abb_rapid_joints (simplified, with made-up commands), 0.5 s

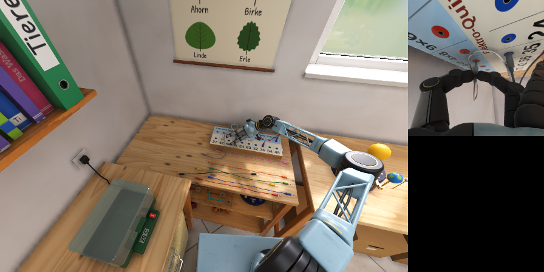R joints 52 93 76 84 118 -37 54, 909 4 73, 39 60 -70, -79 61 7, 4, tips 0 -16 159, 30 124 157, 0 12 161, -30 126 156. Torso joints 559. Base. Camera 21 207 932, 70 4 -72, 5 -100 0
MoveAbsJ [51.7,93.0,75.9,83.7,118.0,-36.5,54.0], v10, fine, tool0;
g_MoveTo 3.9;
Set_thumb [0.0,-15.5,158.8];
Set_index [30.3,124.5,157.3];
Set_middle [0.0,11.7,161.4];
Set_ring [-30.3,125.8,155.8];
Set_torso [558.7];
Set_base [0.0,0.0,0.0];

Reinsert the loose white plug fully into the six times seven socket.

MoveAbsJ [51.7,93.1,75.7,83.9,117.8,-36.1,54.1], v10, fine, tool0;
g_MoveTo 0.0;
Set_thumb [0.0,0.3,148.6];
Set_index [30.3,123.9,157.4];
Set_middle [0.0,-13.0,143.9];
Set_ring [-30.3,125.3,156.3];
Set_base [0.1,0.0,0.0];
